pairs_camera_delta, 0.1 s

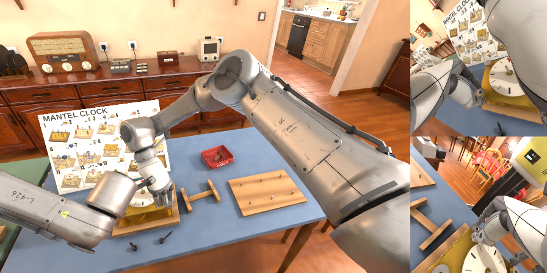R -121 198 625, 2 81 59, 53 49 -69, 11, tips 15 31 134, 16 69 136, 7 47 80, -11 43 71. L -261 219 597, -3 78 63, 74 44 -50, 10, tips 15 -32 134, 16 -69 136, 7 -47 80, -11 -43 71. Base. Camera 638, 0 -79 -61

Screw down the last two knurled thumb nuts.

R: position x=+0 y=-1 z=+1 rotation rx=-0.1 ry=+9.5 rz=+7.3 grip=-5 thumb thumb_x=+0 thumb_y=+6 thumb_z=-2 index index_x=+1 index_y=-5 index_z=-2 middle middle_x=+0 middle_y=+0 middle_z=-2 ring ring_x=+0 ring_y=+0 ring_z=-1 | L: position x=+0 y=-1 z=+1 rotation rx=-0.1 ry=+9.5 rz=+7.3 grip=-10 thumb thumb_x=+1 thumb_y=-12 thumb_z=-4 index index_x=+2 index_y=+14 index_z=-5 middle middle_x=+0 middle_y=+0 middle_z=-4 ring ring_x=+0 ring_y=+0 ring_z=-3 | base forward=+0 left=+0 turn_left=+0.0
